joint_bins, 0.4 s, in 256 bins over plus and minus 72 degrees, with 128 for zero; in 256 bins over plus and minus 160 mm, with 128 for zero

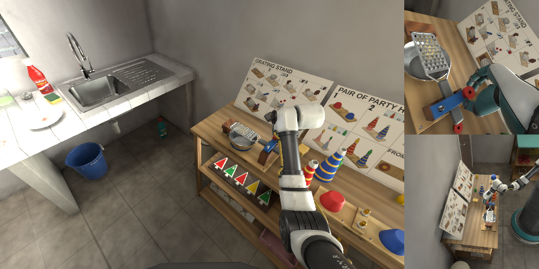R joints 36 11 88 6 -85 6, 603 -322 137, 1 -2 -100, 99 -14 1, 26, tips 15 28 124, 24 70 125, 6 68 125, -10 40 61, -21 40 55. Torso joints 353. Base. Head -1 43. Camera 91 -4 657, 71 -1 -70, -1 -100 0

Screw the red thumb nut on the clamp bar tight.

136 141 116 174 121 74 34 129 138 125 127 122 127 128 125 127 128 128 126 129 129 126 128 128 128 128 128 128
